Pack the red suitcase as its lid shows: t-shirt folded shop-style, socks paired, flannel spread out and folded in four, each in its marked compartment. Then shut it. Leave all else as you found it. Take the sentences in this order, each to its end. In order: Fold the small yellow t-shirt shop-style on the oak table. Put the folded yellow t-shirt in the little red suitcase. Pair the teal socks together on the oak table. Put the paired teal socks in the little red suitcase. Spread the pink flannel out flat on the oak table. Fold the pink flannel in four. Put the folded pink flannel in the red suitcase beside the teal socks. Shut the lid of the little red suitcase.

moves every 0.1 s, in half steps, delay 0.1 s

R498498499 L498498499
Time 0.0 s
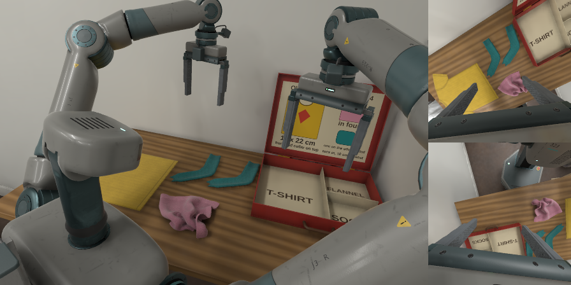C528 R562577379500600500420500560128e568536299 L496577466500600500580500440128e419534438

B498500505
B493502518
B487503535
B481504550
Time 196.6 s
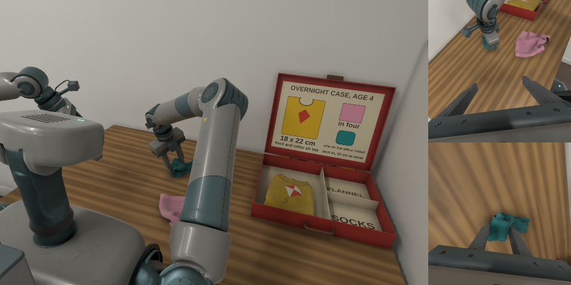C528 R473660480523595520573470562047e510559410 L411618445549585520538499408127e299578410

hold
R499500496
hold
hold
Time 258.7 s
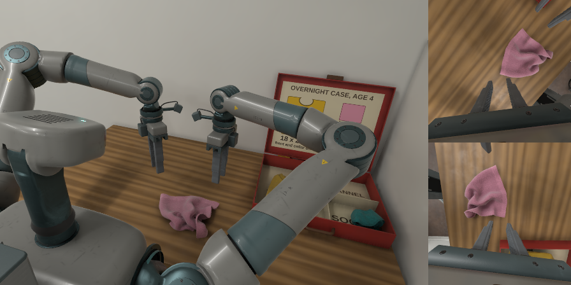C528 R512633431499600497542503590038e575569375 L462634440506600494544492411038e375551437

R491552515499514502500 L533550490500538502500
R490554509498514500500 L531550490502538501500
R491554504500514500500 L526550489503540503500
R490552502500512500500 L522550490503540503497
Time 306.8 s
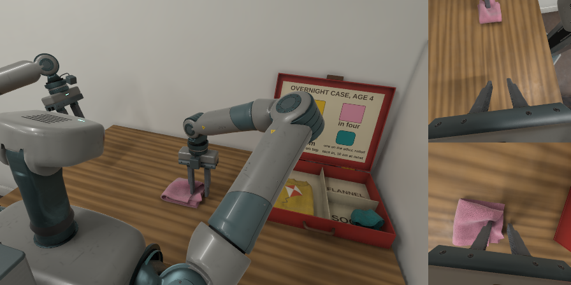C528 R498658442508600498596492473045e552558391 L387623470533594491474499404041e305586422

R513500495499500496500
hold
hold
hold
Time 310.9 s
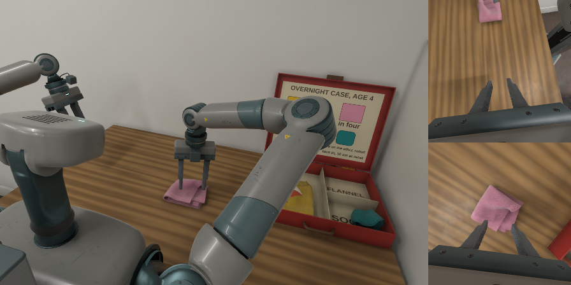C528 R491650437495600499599505512067e559561387 L387623470533594491474500404041e305586422

R501540498
R501538498
R501534498
R501528498
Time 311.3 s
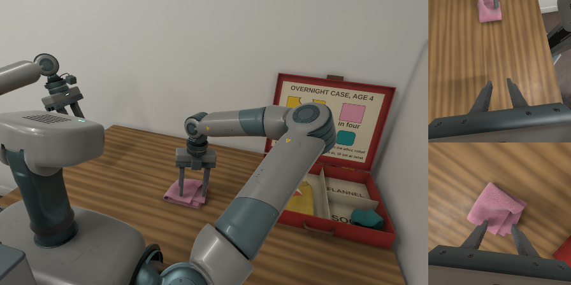C528 R491656437494600499599506512067e560564388 L387623470533594491474499404041e305586422

R501518498
hold
hold
hold
R504502499500502500493
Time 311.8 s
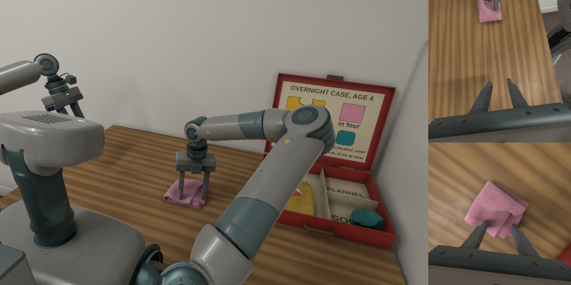C528 R491659437494600499599506512067e560565389 L387623470533594491474500404041e305586422

R504502501500504500490
R506500501500506502500
R506500501500506502495
R509500502500506502500
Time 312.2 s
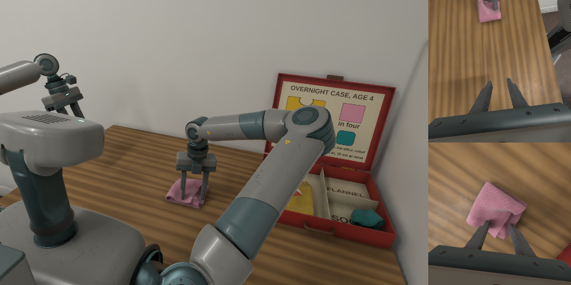C528 R491659437494600499599506510053e561566389 L387623470533594491474500404041e305586422

R509500502500506500495
R509500502500506500500
R506500501500508500496
R506500501500508502500
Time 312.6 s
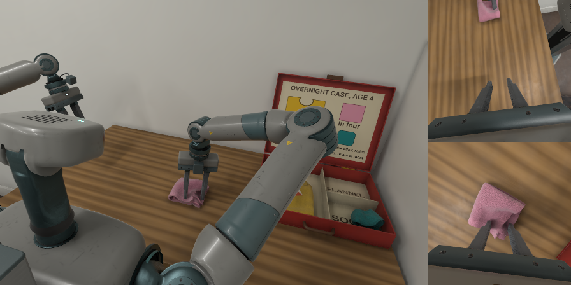C528 R492659438493600499600507506045e562566389 L387623470533594491474499404041e305586422

R508500500500508502495
R508500500500506502500
R508500500500506502500
hold
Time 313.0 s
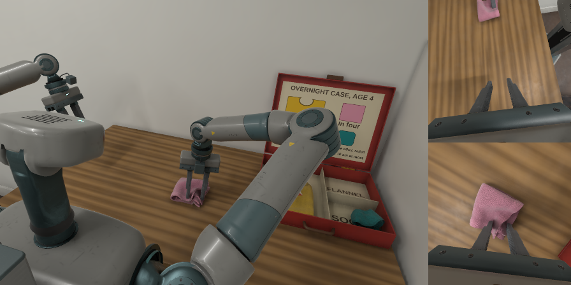C528 R493659438492600500600508502040e563566388 L387623470533594491474499404041e305586422

hold
hold
R502498500500500508500e513508495
R504494499500500518503
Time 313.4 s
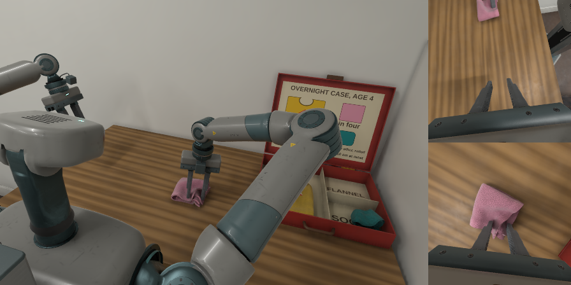C528 R494659438491600500600509501040e563567387 L387623470533594491474499404041e305586422

R504492499499502529500
R503490497500500533503
R501488498499500537500
R501486498500500535500
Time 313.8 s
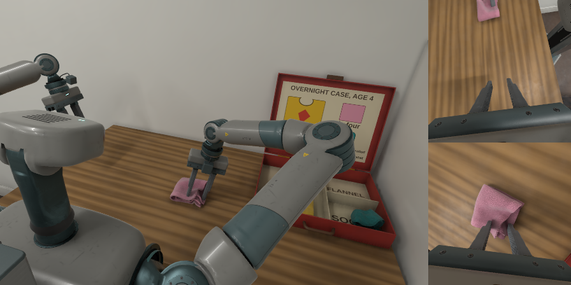C528 R494658438475597500597525501046e571572383 L387623470533594491474499404041e305586422

R501482498498504519500
R503478497500508498505
R503472497498510484500
R503468497499512478500
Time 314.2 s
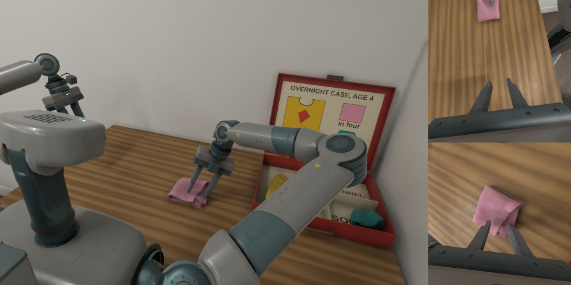C528 R495655438466594500594534498051e577577379 L387623470533594491474499404041e305586422

R503466497499512478500
R501464498499512478505
R500464500497510478500
R495462503497510478500e444444516
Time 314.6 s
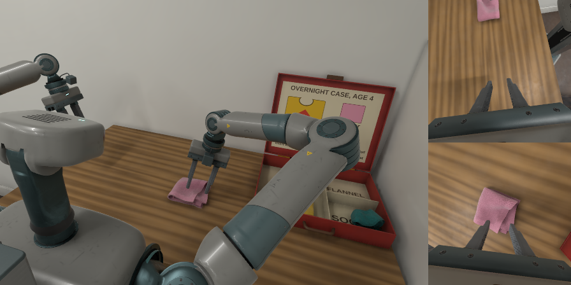C528 R495649438479598501597521490056e571568380 L387623470533594491474499404041e305586422

R489464507499512478500
R485466508499512478505
R482468509499512478500
R480470511499510480500
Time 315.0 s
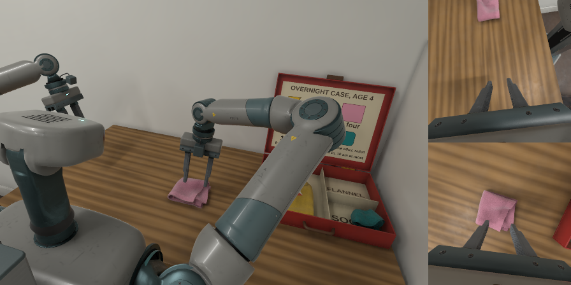C528 R492642440494600500598506483061e558556383 L387623470533594491474499404041e305586422

R480476511
R482480511
R489488505500502498500
hold
